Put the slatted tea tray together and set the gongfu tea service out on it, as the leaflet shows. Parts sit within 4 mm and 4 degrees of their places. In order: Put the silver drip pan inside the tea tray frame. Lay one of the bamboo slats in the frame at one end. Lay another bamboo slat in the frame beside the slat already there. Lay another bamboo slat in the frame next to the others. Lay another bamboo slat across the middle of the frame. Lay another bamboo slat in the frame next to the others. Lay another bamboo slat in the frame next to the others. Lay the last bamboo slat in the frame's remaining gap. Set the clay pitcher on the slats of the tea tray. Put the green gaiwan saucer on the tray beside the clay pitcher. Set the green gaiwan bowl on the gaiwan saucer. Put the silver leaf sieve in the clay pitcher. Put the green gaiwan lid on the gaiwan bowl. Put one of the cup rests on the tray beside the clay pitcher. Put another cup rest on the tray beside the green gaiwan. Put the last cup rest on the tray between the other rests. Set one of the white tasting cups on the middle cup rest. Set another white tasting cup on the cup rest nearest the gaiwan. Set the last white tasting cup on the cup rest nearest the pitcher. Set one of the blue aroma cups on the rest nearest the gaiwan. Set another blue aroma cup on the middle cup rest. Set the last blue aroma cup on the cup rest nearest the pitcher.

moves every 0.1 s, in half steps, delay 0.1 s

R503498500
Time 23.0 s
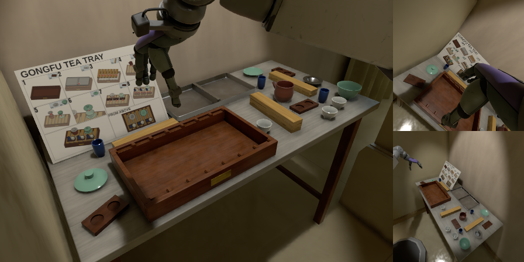C535 R482559367500600500434500575093t515490622i521603619m504605623r487605619l472601598e527516346

R503492500
R503478500e498480499
R502462501e497464500
R502452501e497454500
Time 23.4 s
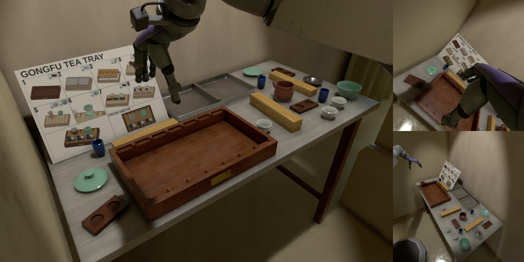C535 R482556367500600500434500575093t515490622i521603619m504605623r487605619l472601598e527514346

R504454501e500456500
R504462501e501464498
R503478500
hold
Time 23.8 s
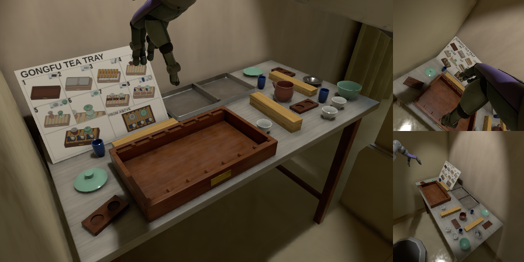C535 R482548367500600500434500575093t515490622i521603619m504605623r487605619l472601598e527505346

hold
hold
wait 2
Ri501500500m501500500r500487503l500496502
Ri502500500r500461499l501477507
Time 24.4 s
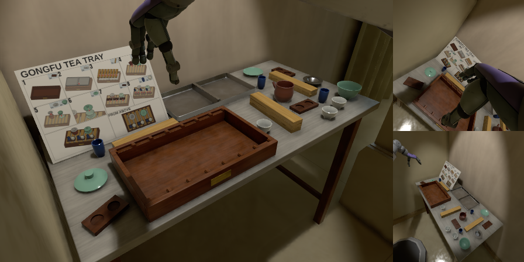C535 R482548367500600500434500575093t515490622i521603619m504605623r487605620l472601598e527505346

Ri502500500m502500500r502436478l506450499
Rr503444462l509442479
Rr503467462l508456468
Rr501489477l505480475
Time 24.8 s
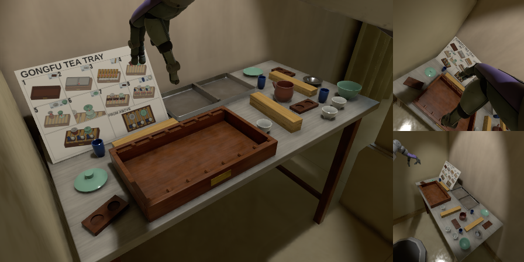C535 R482548367500600500434500575093t515490622i523603619m506605623r490537595l478544592e527505346

Rr501497491l502495490
Rr501499496l502499498
Rl502499497 B505498500
B516493500
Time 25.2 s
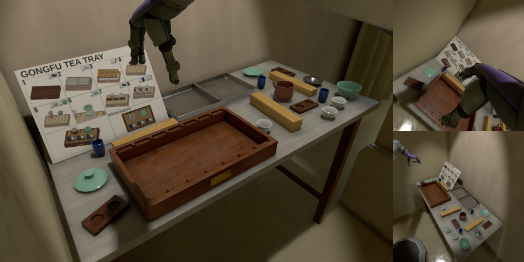C535 R482548367500600500434500575093t515490622i523603619m506605623r491532580l481533575e527505346

R500500506 B529488500
Rl501500498 B541483500
B550480501
B554478501
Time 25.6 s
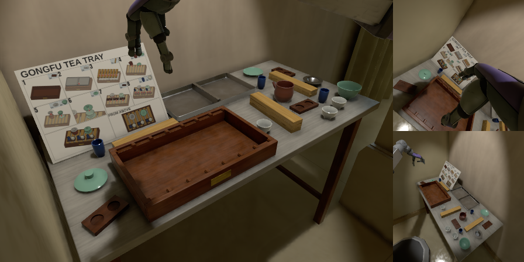C535 R477548381500600500434500575093t515490622i523603619m506605623r492532578l481532572e523505357

B555477500
B553478500
B547481500
B538485500
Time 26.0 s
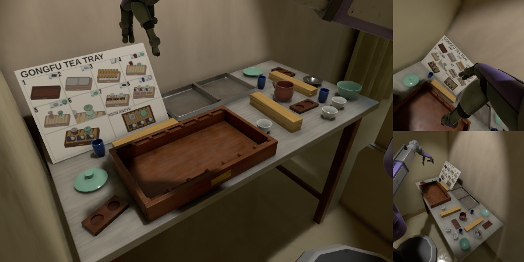C535 R469548404500600500434500575093t515490622i523603619m506605623r492532578l481532571e515505380

B525490500
B512495500
hold
hold
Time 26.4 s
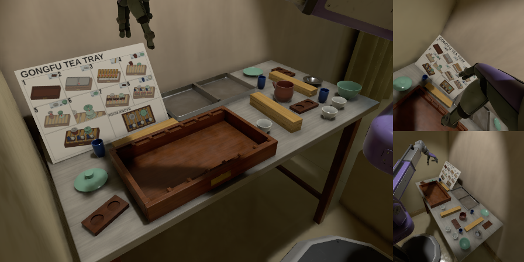C535 R466548412500600500434500575093t515490622i523603619m506605623r492532578l481532571e511505391

hold
hold
hold
hold
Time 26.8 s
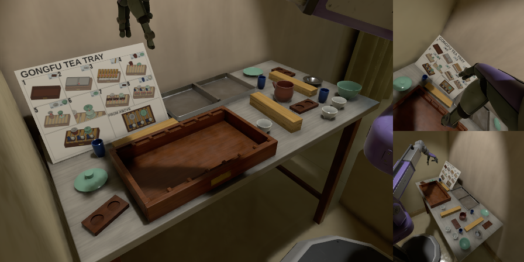C535 R466548413500600500434500575093t515490622i523603619m506605623r492532578l481532571e511505391

R508508515500494500500t500502500i500499500m500499500
R515520531500488500500t500505500i500496501m500495500
R524536555500478500500t500508500i500493502m500492500
R531546571500472500500t500510500i500491503m500490500
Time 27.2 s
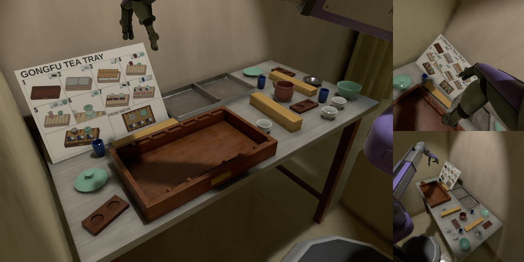C535 R467551417500600500430500571093t515494622i523601620m506602623r492532578l481532571e513507394

R536556584500468500500t500511500i500491503m500489500
R540560589499466502500t500511500i500491502m500489500
R540562592499464502500t500511500i500492501m500489500
R540560592502464501500t500509500i500491501m500489500
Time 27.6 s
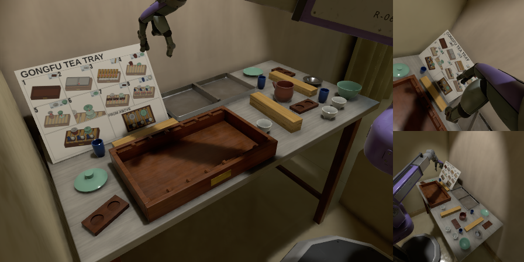C535 R474563434501600500415501552067t515507622i523589623m506589623r492532578l481532571e522516412

R540560592502464501500t500507500i500490500m500489500
R541562590500464500500t500505500i500490500m500490500
R540560589500464500500t500505500i500492500m500495500
R538560591500464500500t500506500i500498500m500497500
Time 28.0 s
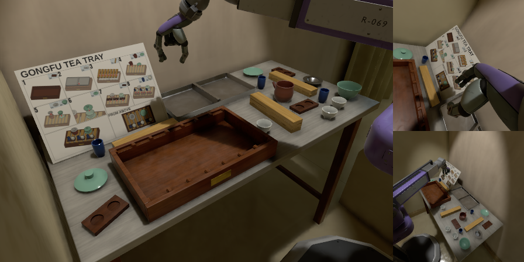C535 R482576452500600500404500528046t515516622i523577623m506575623r492532578l481532571e531527433

R540560592500464500500t500506500i500497500
R540562592500462500500t500501499i500495499m500496499r500500499l501500499
R540560592502462501500t501515496i499487498m500489497r500499496l501500497
R540562592502464501500t500501500i500499500m501500500r499500500l501500500
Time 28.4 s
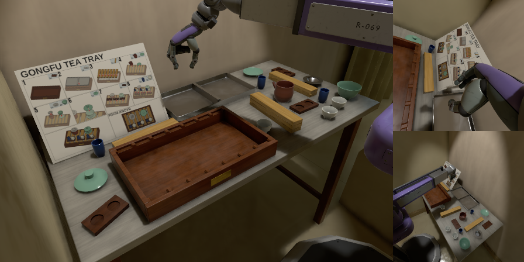C535 R490589471500600500400500502036t515521622i523572623m506572623r492532578l482532571e536538456

R540562592500464500500t500508499i500498500m500498500r500500499l501500500
R540562592500464500500t499494502i501506501m500506502r500500502l500500502
R538560591500464500500
R541562590501464498500
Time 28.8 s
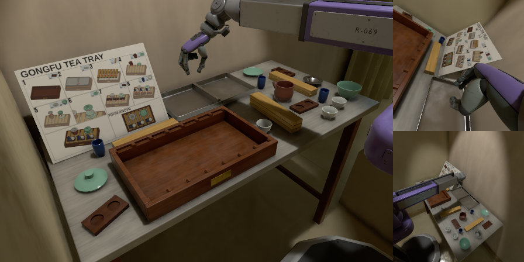C535 R497603490500600500403500476030t515526622i523571623m506571623r492531578l482532570e540549479

R540558589501464498500t500498500m500501500
R537556587500466500500
R533554578500470500500
R529546562500474500500
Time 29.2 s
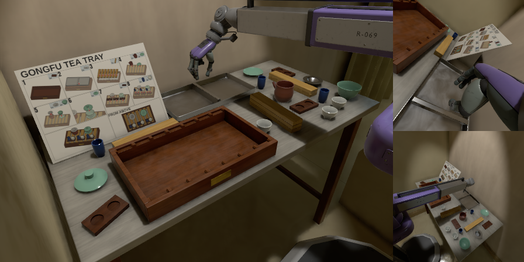C535 R505615508500600500412499453036t515522622i524573623m506573623r492531579l481532571e542561502

R518536537501484498500
R508528515501494498500
R503514503
hold
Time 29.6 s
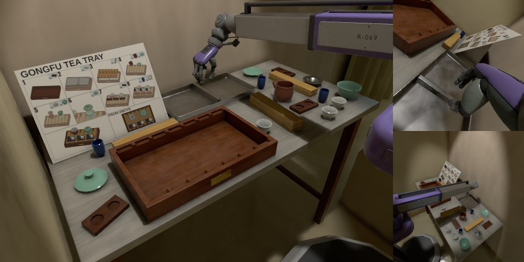C535 R508623515500600500417500444036t515522622i524573623m506573623r492531579l481532571e543568513

hold
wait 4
R503496500
hold
hold
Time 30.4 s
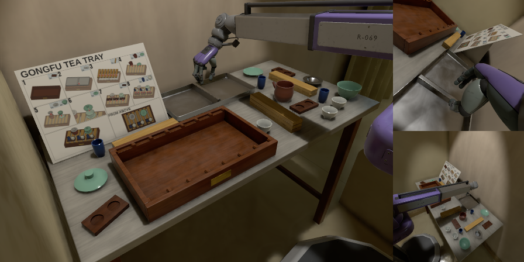C535 R508623515500600500417500444036t515522622i524573623m506573623r492531579l481532571e543569513

hold
R500508497
R498520496499498502500
R498534496
R501542498
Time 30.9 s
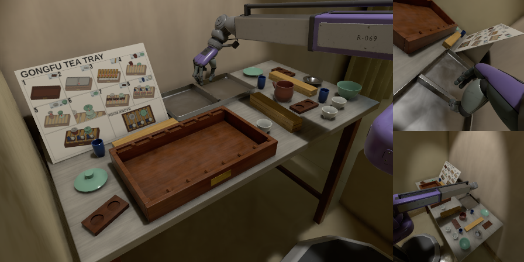C535 R507625515500600500417500444036t515522622i524573623m506573623r492531579l481532571e542571513

R501542498
R501538498
R501530498
R503518500
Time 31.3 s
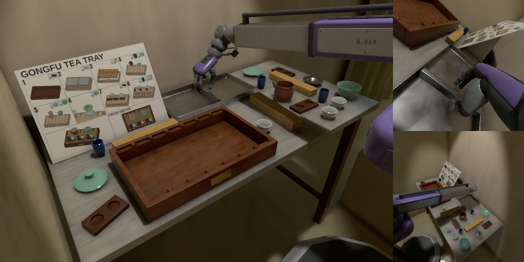C535 R507634515500600499417499444036t515522622i524573623m506573623r492531579l481532571e542579514

R503508500
hold
hold
hold
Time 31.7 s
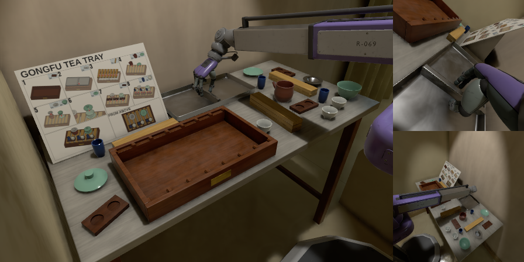C535 R507637515500600499417499444036t515522622i524573623m506573623r492531579l481532571e542581514

Rt500504500i500495500m500496500
Rt500505500i500494500m500494500
Rt500505500i500493500
Rt500504500i500493500m500494500
Rt500504500i500493499m500494500
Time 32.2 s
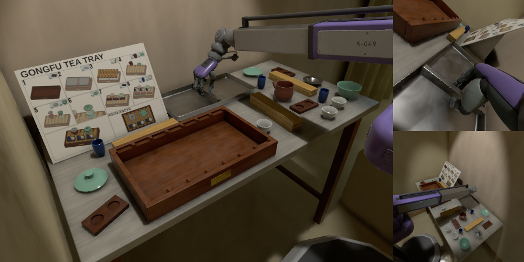C535 R507637515500600499417499444025t515527622i524566623m506567623r492531579l481532571e542581514

Rt500504500i500494499m500494500
Rt500504500i500496499m500494500
Rt500504500i500502500m500494500
Rt500505500m500499500
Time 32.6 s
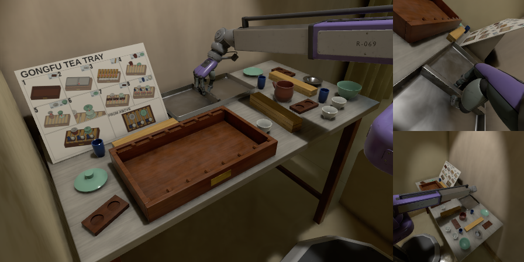C535 R507637515500600499417499444014t515531622i524561622m506560623r492531579l481532571e542581514

Rt500505500i500503501m500500499
Rt500501500m500497499
Rt501513495i499494499m499489496r500500497l501500498
Rt503525488i498487496m499482492r500499496l502499496
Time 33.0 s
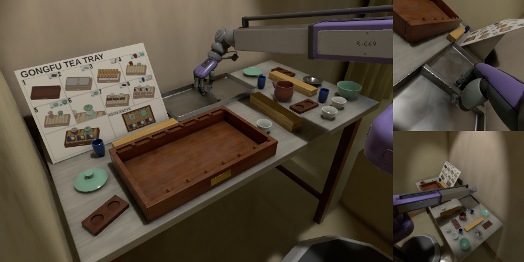C535 R507637515500600499417499444013t515534622i524564623m506561624r492531578l481532571e542581514

Rt505533481i497483494m498478488r500499496
Rr500499496l502499496
Rt505533481i498485495m497478488r500499496l502500496
Rr500499496l502500496
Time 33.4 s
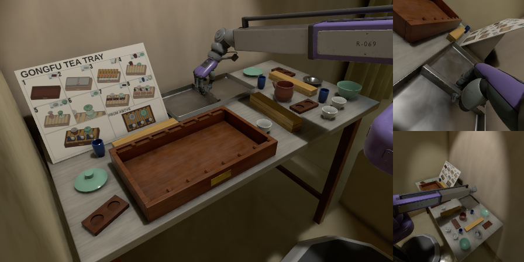C535 R507637515500600500418499443008t516536621i523560622m508559623r492530574l483531566e542581514

Rr500499496l501499496
Rr500499496l501499496
R501488498
R501474498r500499496l500500498
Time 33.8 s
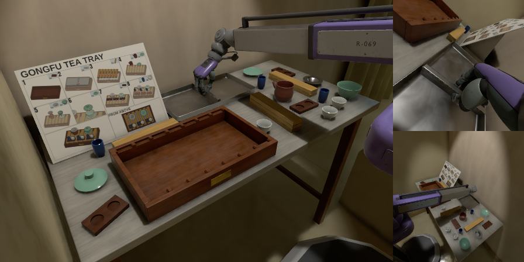C535 R507637515500600499418499443008t515536621i524560622m506559623r492529570l484530561e542581514

R501450498
R503426500r500499496l500501499
R503406500
R501400498
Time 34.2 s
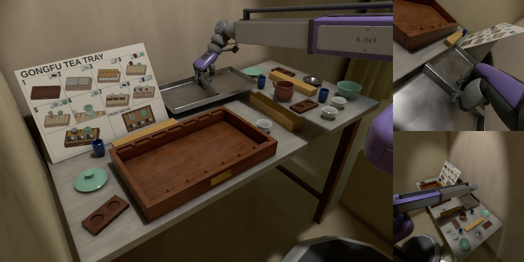C535 R507626515500600500417500444008t517536621i524560622m506558623r492528566l483530558e542574513

R504400495t503532482m499479489r500501498l500501499
R511402491
R526418475
R549448449r499500498
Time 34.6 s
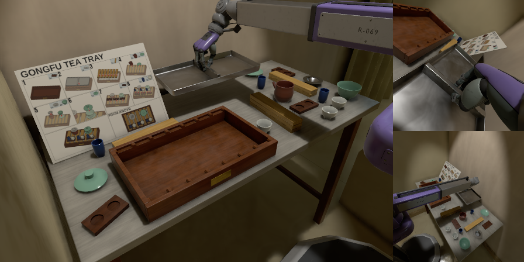C535 R508607514500600500417500444008t516536621i524560622m506558623r492529565l483531557e543557512

R564476428500500500500
R569496417
R560504420
R550506429
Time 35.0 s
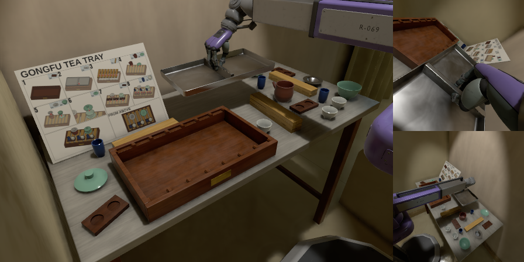C535 R521603499499600500417500444008t516536621i524560622m506558624r492528564l483531557e555551499

R537504445
R525502461
R515500479
hold
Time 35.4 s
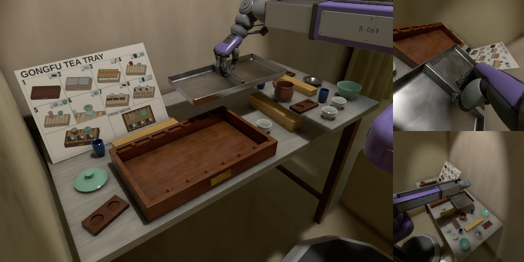C535 R528605489499600500417500444008t516536621i524560622m506558624r492528564l483531557e563553487

hold
R501494498t502532481
hold
hold
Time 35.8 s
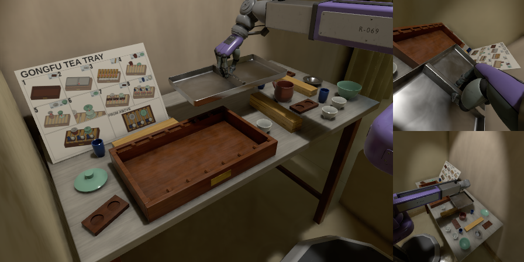C535 R528605488500600500417500444008t516536621i524560622m506558624r492528564l483531557e563553486

hold
B493501500
B484503500
B480504500
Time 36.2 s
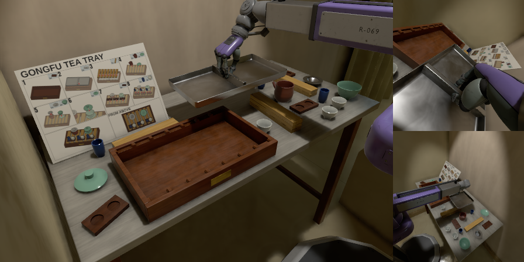C535 R529606487500600500417500444008t516536621i524560622m506559624r492528564l483531557e564553486

B487502500
hold
hold
hold
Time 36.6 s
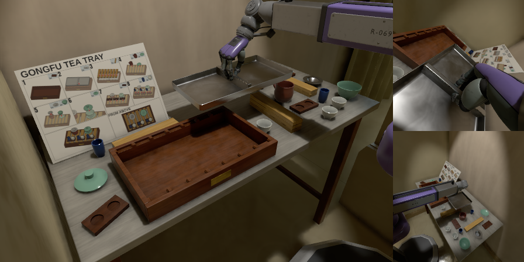C535 R531605483500600500417500444008t516536621i524560622m506559624r492528564l483531557e567553481

hold
hold
hold
Rt502532483m499478488
hold
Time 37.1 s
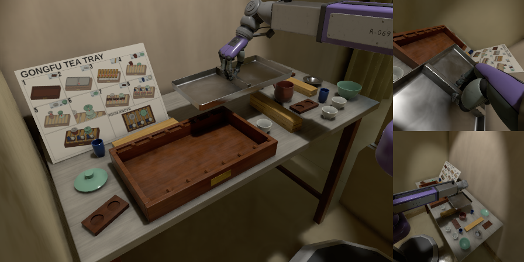C535 R531605483500600500417500444008t516536621i524560622m506559624r492528564l483531557e566553481

hold
R506496481
R510500461
R512506431
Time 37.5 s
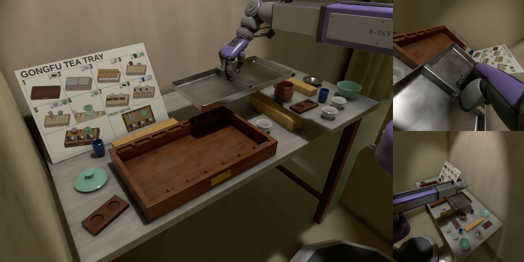C535 R532605481500600500417500444008t515536622i524559622m506558624r492528564l483531557e567553480

R511508410
R507510390
R500512387
R485514385
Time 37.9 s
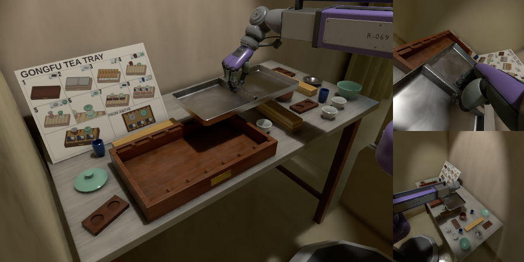C535 R533608461500600500417500444008t515536622i524559622m506558624r492528564l483531557e569555463

R471512389
R454510397
R438512403
R428510412
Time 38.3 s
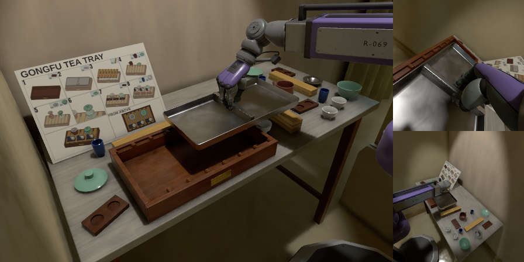C535 R525612439500600500417500444008t515536622i524559622m506558624r492528564l483531557e566558443

R421508417
R414508422
R414508429
R421506438
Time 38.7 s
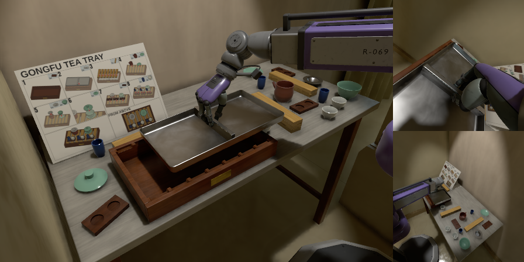C535 R508615422501600500418501443008t515536622i524559622m506558624r492528564l483531557e552560429

R437506451
R461512469
R482516487
R494510498
